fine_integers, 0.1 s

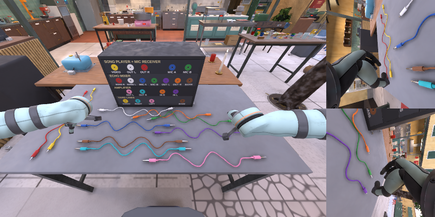R 476 -331 118, 7 -52 -85, 100 5 5, 13, tips 14 21 91, 15 57 92, 5 37 63. L 452 422 111, -33 42 -85, -74 -67 -5, 13, tips 14 -21 91, 15 -57 92, 5 -36 63. Base. Head 0 35. Camera 174 0 523, 70 0 -71, 0 -100 0
47642,-33130,11813,18560,19128,-4744,1337,1415,2101,9079,1455,5743,9169,523,3653,6258,45210,42246,11107,-25539,11054,7051,1333,1417,-2105,9081,1455,-5748,9167,525,-3648,6256,0,0,0,0,6092

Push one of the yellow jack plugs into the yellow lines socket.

47648,-33124,11811,18565,19136,-4747,1336,1419,2093,9081,1454,5758,9176,524,3655,6278,44852,43985,10990,-26662,9052,7409,1331,1420,-2096,9082,1454,-5763,9174,524,-3651,6200,-18,22,2,-21,6084
